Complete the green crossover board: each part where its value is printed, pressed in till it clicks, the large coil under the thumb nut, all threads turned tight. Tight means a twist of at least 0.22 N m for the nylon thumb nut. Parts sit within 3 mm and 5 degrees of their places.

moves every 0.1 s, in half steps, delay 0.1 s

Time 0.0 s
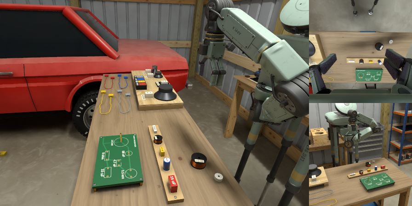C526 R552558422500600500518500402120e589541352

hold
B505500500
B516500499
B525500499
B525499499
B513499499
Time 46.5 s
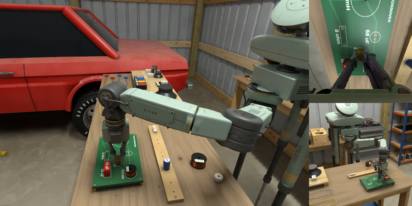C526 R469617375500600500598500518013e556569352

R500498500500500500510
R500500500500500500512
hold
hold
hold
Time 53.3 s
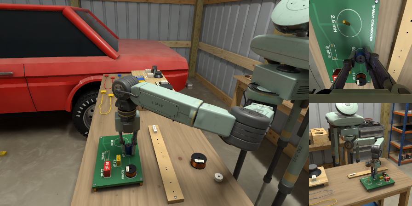C526 R477616388500600500598500517023e558566351

hold
R500498500500500500510
R500500500500500500513
hold
hold
hold
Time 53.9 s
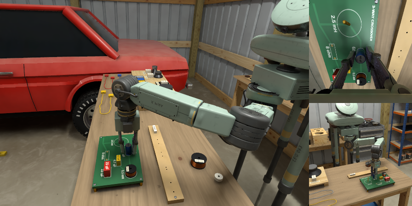C526 R477616388500600500598500517034e558566351

R500498500
R500484500
R501466502
R507444512
R516432527500500500491
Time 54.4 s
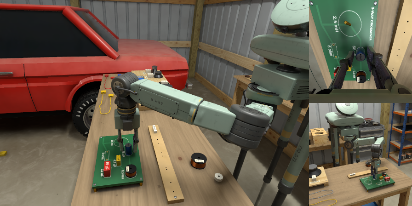C526 R477613388500600500598500517036e558565351

R528452552
R541482574
R551504587
R553514587
R551520587
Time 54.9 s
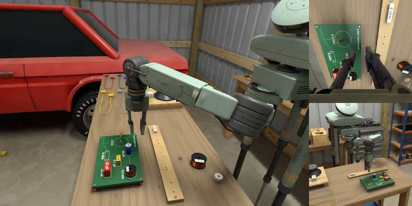C526 R485603403499600500598501517027e559558353

R549520586
R551520587
R548520580
R538528563
R523536541
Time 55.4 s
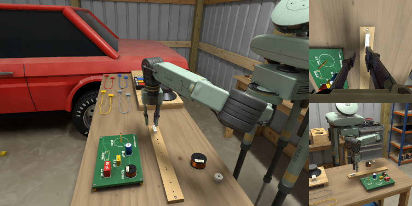C526 R499609426499600500598501517027e556556357

R510532519
R503522505
R500512500
R500508500
hold
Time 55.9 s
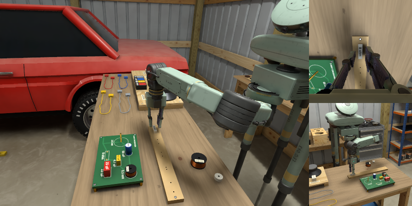C526 R502615432500600500598500517027e554558358

R499502498
hold
hold
R500508500
R500518498
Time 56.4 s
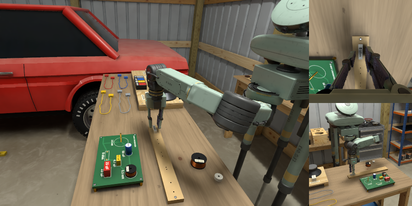C526 R502616432500600500598500517027e554559358

R500522498
R500520498500500500473
R500514500
hold
R500502500
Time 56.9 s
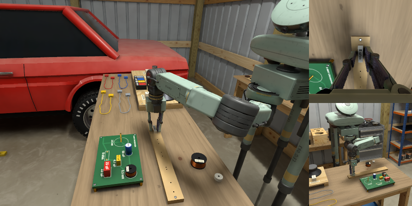C526 R502621431500600500598500517022e553561357

hold
hold
R500498500
R500484500
R497466497
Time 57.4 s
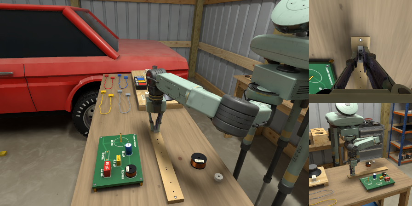C526 R502621431500600500598500517012e553561357

R485448484
R469442468
R447456448
R432474432
R424482423
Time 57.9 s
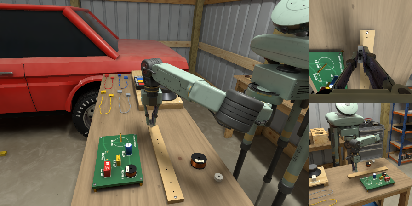C526 R495609425500600500598500517012e555557357

R426484424
R425484422
R425486422
R421486421
R422488423
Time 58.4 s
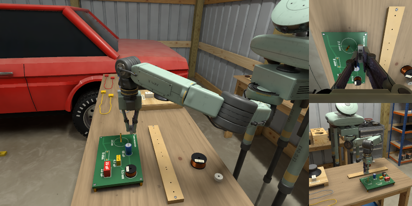C526 R475604403500600501598499517012e552560359

R426504426
R432524432
R455548456
R477560478
R492546492
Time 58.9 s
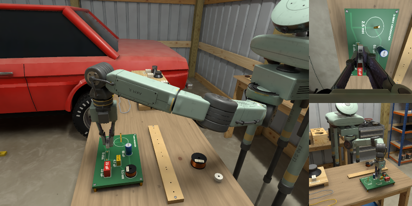C526 R458608385501600501598499518012e544564366

R496524499
R500510502
R500508500
R500506500
R500504500
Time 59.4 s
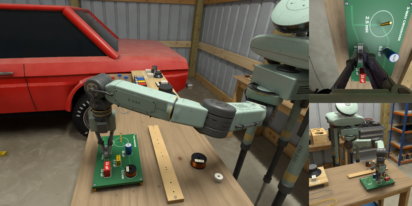C526 R456615384500600500598500517012e544568364

hold
hold
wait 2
R500502498
R500504498
R500508498
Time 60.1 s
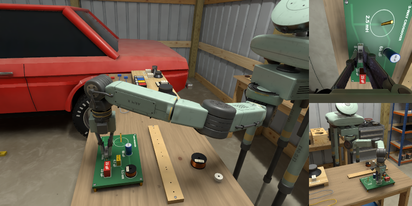C526 R457616384500600500598500517012e544568364

R500514500
R500518500
R500528500
R500536500
R500534500
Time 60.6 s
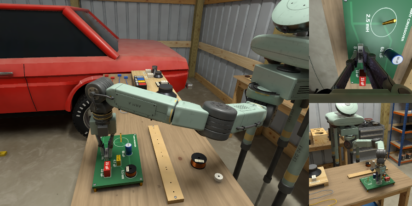C526 R457618384499600500598501518012e544569363

hold
hold
R500512500
R500500500
R500496500
hold
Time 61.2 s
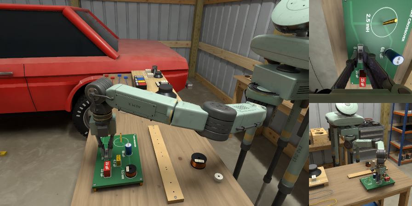C526 R457618384499600500598501518012e544569363

hold
R500498500500500500510
R500500500500500500512
hold
hold
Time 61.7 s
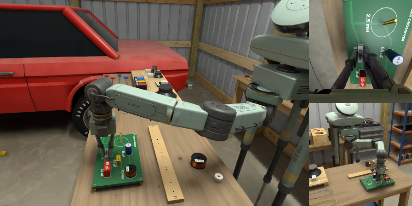C526 R457618384500600500598500518019e544569363

hold
R502498500
R502486500
R500470500
R504456499
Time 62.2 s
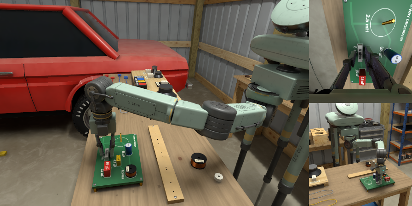C526 R457616384500600500598500518024e544569364

R515452499500500500540
R548460499500500500540
R583474498500500500540
R604488497500500498540
R608498498500500498537
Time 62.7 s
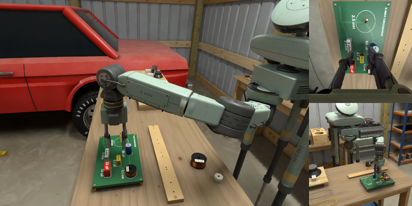C526 R469606384499600500598501518044e552563358

R610506498
R612506499
R614506497
R608504498
R610506498
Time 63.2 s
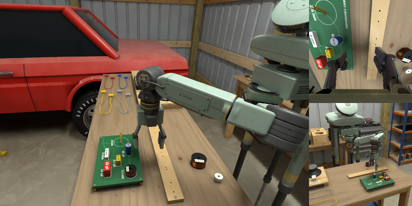C526 R499607383499600499598501518076e576561342

R612506499
R612506499
R608504498
R610504498e598504487
R605508499
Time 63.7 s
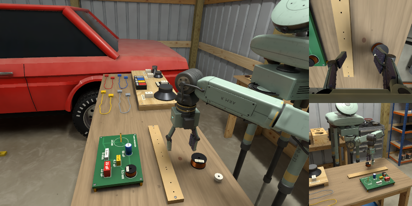C526 R528608383499600499598501518076e601562335

R581526499
R552542498
R525538500
R508524500
R500512500
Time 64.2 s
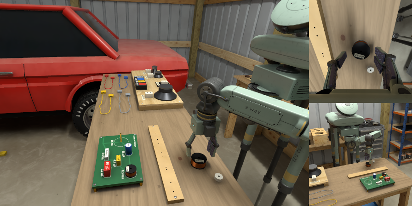C526 R544615383500600500598500518076e618566333

R500508500
hold
hold
hold
R501516502
R503530503
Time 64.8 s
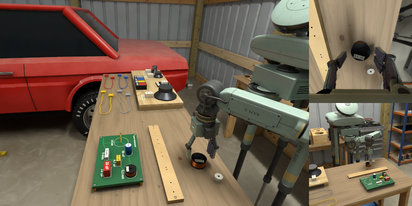C526 R544617383500600500598500518076e618567333

R502536500
R500534500500500500475
R500522500
R500508500
R500502500
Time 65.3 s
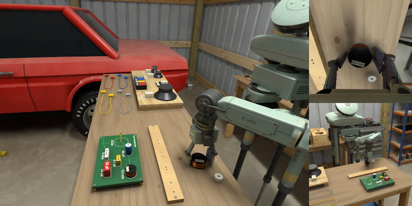C526 R544625383500600500598500517072e618571332

hold
hold
R500496500
R500480502
R493458502
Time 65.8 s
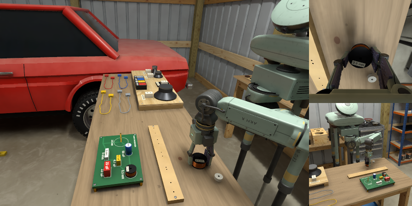C526 R544625383500600500598500517056e618571332

R474436506
R452426513
R424440522
R406464528
R398476530
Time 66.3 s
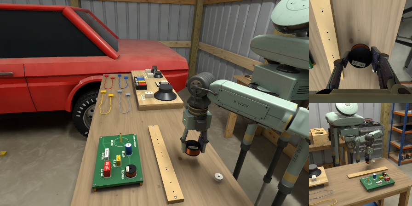C526 R534610386501600500598499518056e607562334

R400482529
R398482528
R394482529
R396484528
R400484529
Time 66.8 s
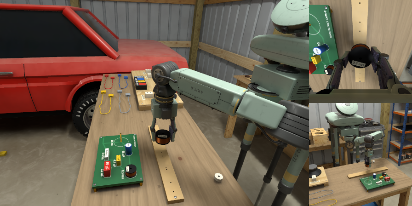C526 R506605394501600500598499517056e579557343

R398482530
R396482528
R394482527
R403488527
R425508520
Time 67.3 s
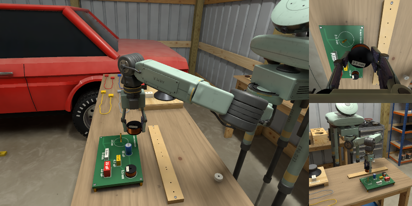C526 R478600402501600500598499517056e555556358

R449528514
R476530504
R492520500
R500510498
R500506498
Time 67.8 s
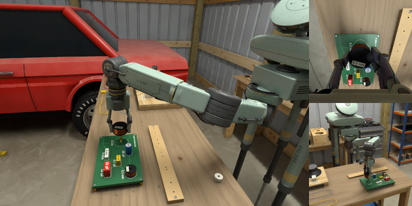C526 R466605405500600500598500517056e546560366

R500502498
hold
hold
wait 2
R500502500
R500510500
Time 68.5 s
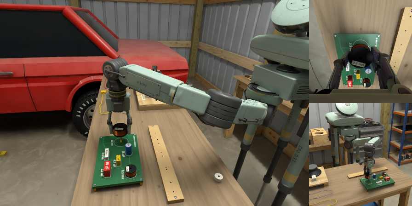C526 R466606405500600500598500517056e546560365

R500522500
R500532498
R502540499
R502540500
R500528500
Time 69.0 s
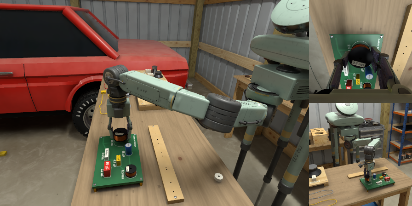C526 R466614405500600500598500517056e546563364

R500512500
R500504500
hold
hold
R500500500500500500516
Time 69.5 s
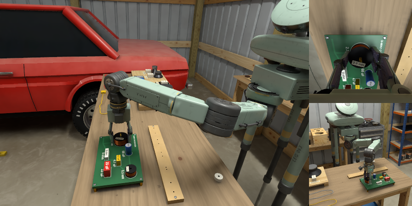C526 R466618405500600500598500517056e546565363

hold
hold
hold
hold
hold
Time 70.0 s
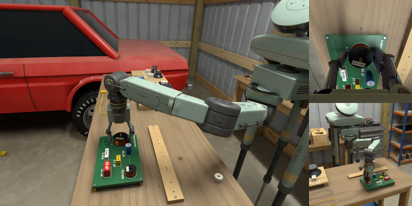C526 R466618405500600500598500518072e546565363

R500492500
R500478500
R504460499500498500500
R512442495500496500500
R533440483500486500474
R565458471500474500500
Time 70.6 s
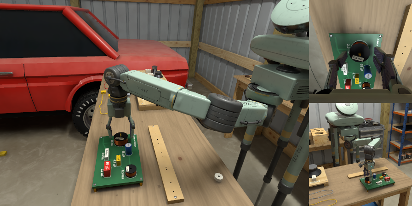C526 R467610404500600500598500519072e547562363

R586478460500466500500
R595496456500464500500
R600506453500462498500
R600510453500460498500e593500443
R600510453500460498500e592514445
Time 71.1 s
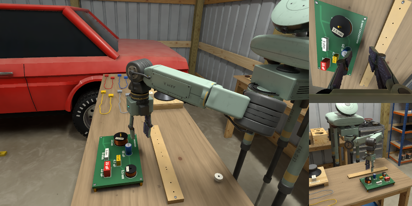C526 R490604394499600500588501547046e567555349

R598510454500462498500e595514451
R600510453500462498500
R600508455500462498500
R600508455500460498500
R600510453500460498500
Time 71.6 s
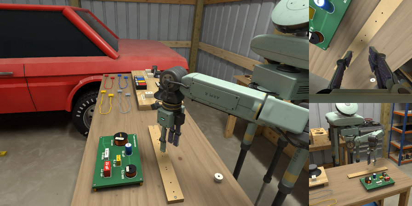C526 R516607382499600499566501575046e595557338

R598510454500462498500
R600510455502462499500
R600510455502460499500
R600510453500460498500
R583520463500468498500
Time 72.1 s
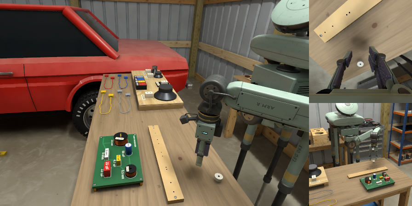C526 R544609370499600500534500594046e628559337

R558540473500478498500
R530544487500488498500
R512532495
R502518499
R500510500
